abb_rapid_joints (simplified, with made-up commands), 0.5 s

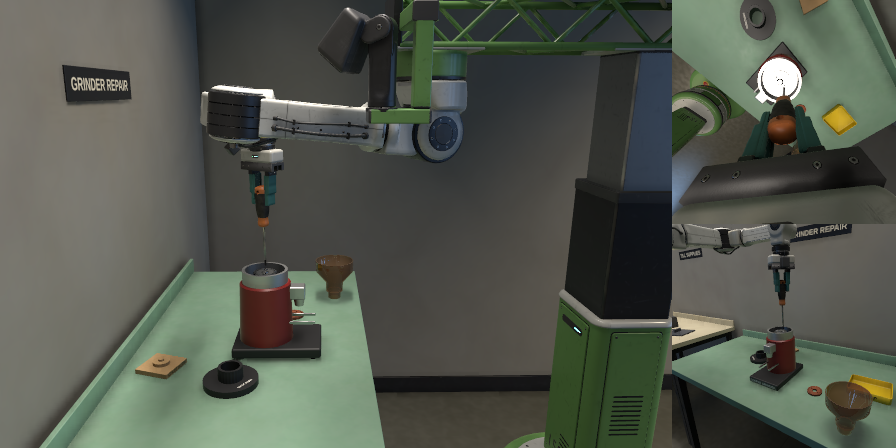R joints -22 96 88 108 -96 -90 37, 679 -227 385, 0 0 -100, 83 -55 0, 31. Torso joints 505. Base. Camera 541 1062 640, -3 -97 -24, -100 3 0
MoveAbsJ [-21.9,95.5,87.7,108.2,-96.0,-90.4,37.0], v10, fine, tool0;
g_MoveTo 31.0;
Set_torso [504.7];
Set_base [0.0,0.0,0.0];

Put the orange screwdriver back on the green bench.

MoveAbsJ [-29.8,94.4,83.7,113.8,-96.6,-94.1,24.1], v150, fine, tool0;
g_MoveTo 21.4;
